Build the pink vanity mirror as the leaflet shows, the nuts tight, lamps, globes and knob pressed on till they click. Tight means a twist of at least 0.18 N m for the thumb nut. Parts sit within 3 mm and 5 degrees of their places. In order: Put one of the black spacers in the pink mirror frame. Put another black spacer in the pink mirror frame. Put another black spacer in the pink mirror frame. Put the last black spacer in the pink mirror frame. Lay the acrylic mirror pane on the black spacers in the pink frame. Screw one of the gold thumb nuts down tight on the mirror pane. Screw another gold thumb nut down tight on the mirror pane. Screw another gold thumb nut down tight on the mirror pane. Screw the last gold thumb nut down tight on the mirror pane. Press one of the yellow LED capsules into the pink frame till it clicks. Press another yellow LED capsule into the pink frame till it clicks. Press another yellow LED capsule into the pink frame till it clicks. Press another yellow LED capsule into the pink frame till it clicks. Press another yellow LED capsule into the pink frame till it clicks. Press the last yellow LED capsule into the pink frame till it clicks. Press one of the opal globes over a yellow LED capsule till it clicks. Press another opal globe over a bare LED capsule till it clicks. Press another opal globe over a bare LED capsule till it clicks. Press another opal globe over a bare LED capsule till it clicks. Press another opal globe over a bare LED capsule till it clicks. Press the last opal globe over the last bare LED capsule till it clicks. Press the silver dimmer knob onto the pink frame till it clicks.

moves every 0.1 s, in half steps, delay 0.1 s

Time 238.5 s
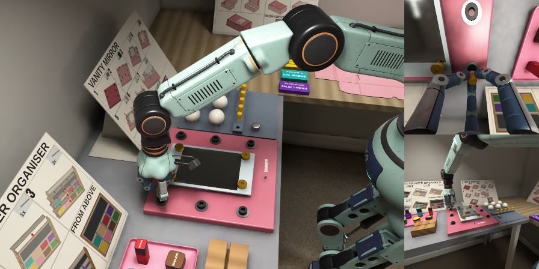C543 R473694405500600500436500423010t500488646i513507646m490506646e551595419

R500508500
R500510500
hold
hold
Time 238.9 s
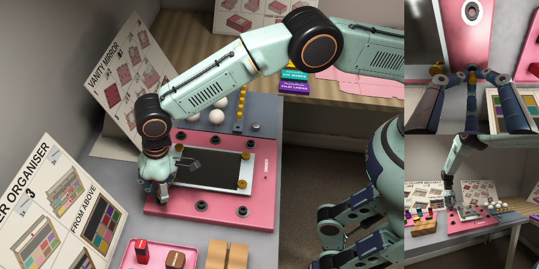C543 R473695405500600500436500423010t500488646i513507646m490506646e550596419

R500500500
Rt501515492i480488487
hold
R498504499
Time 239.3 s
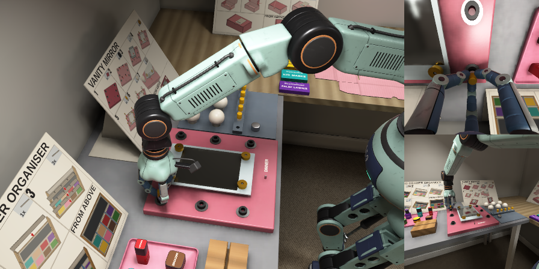C543 R473696405500600500436500423010t500488646i513507646m490506646e550596419

R499512502
R499518502
R500524500
R500526500
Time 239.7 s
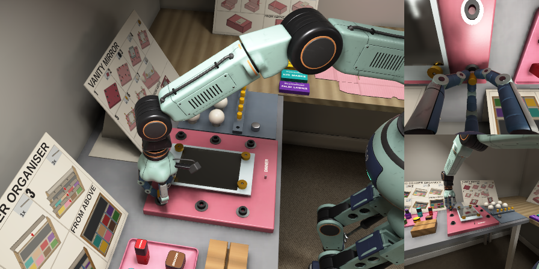C543 R473697405500600500436500423009t500488646i513507646m490506646e550597419

Rt500516491i480489488m519489488
R500524500
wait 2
R500512500t500508496i490494495m510494495
R498500499t500500501i499500500m501500500
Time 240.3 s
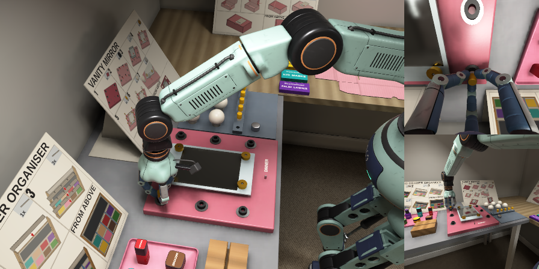C543 R473697405499600500436499423009t500488646i513507645m490506646e550597419

R498498499t500498500i502501500m498501500
R498494499t500496500i503502500m497502500
R500482500t500494499i504503500m495503500
R501464503t500498499i501501500m498501500
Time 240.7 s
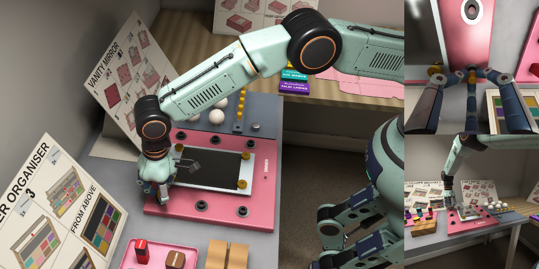C543 R473696405500600500436500423016t500484646i516508646m488507646e550597419

R510446514t500497500m497502500
R521440531m498501500
R537456556
R553478578i500501500
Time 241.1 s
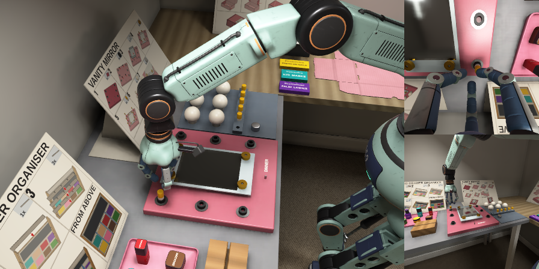C543 R476685410499600500436500423021t500481646i517509646m484509646e553587421

R560492587
R561498590
R561502590
R563504590
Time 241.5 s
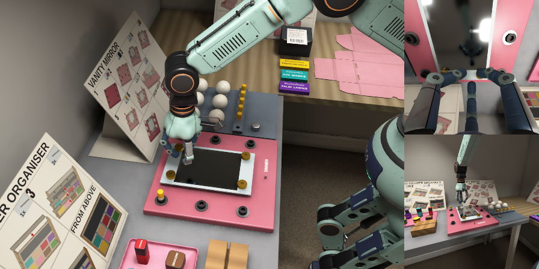C543 R489683429499600500436499424022t500481646i517510646m484510646e560572430

R563506590
R561508590
R561510590
R561512590
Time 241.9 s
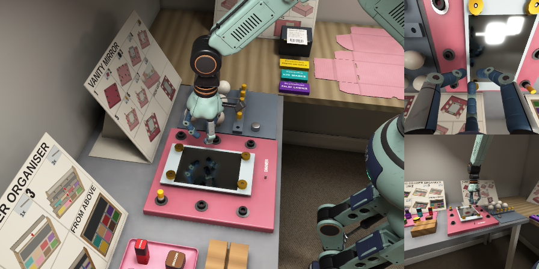C543 R503684448499600500435499424022t500481646i517510646m484510646e567564440

R561512590501500498500
R561514590
R561516590
R558518587
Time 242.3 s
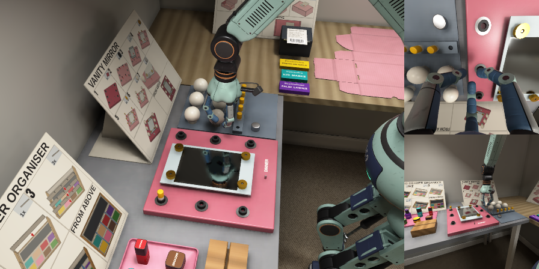C543 R516687468499600500435499424022t500481646i517510646m484510646e572560449

R555520579
R547522565
R533520546
R520518526
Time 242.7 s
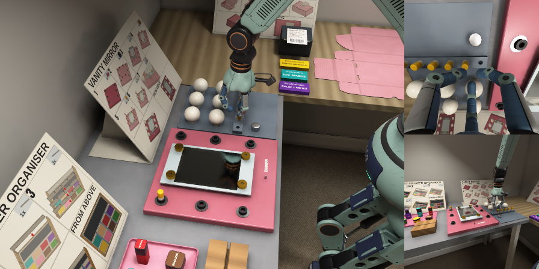C543 R528692484500600500435499424022t500481646i517510646m484510646e575560458

R509510512
hold
hold
hold
R498516499
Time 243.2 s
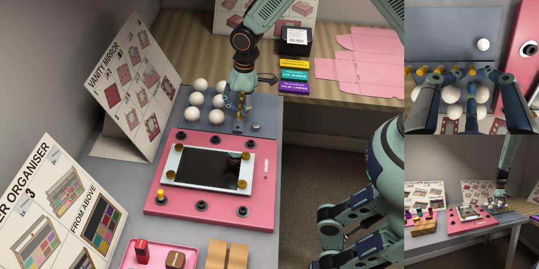C543 R529693486500600500435500424022t500481646i517510646m484510646e575561461

R498532499
R500534500
R500526500t500504500i497498500m503498500
R500516500
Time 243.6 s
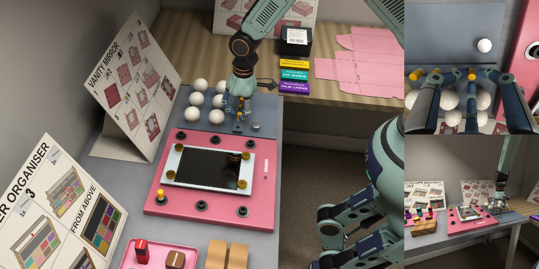C543 R529698486500600500435500424022t500481646i517510646m484510646e572564462

R500506500t500504500m503498500
Rt500504500i497498500m504498500
R500502500t500504500i497498500m504498500
Rt500500501i497498500m504498500
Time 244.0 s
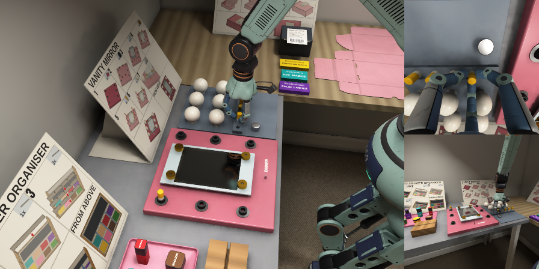C543 R529701486500600500435500424015t500485646i514508646m487508646e571566462

Rt500502499i497498499m503498499
R500498500t500509495i490494494m510494494
R500484500t500515492i483490489m517490489
R499466496m516491489
